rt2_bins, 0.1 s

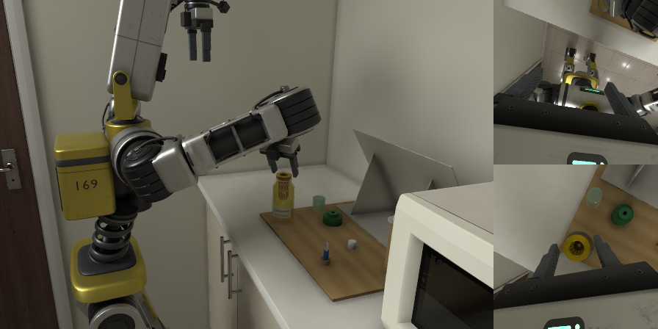R 481 12 1077, 37 23 -90, 53 -85 0, 61. L 256 112 1405, 0 0 -100, 0 -100 0, 110. Base. Camera -68 -926 1428, 39 87 -30, 91 -41 1

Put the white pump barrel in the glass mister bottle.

0 130 121 135 128 128 125 113 128 128 128 128 128 128 0 128 128 128
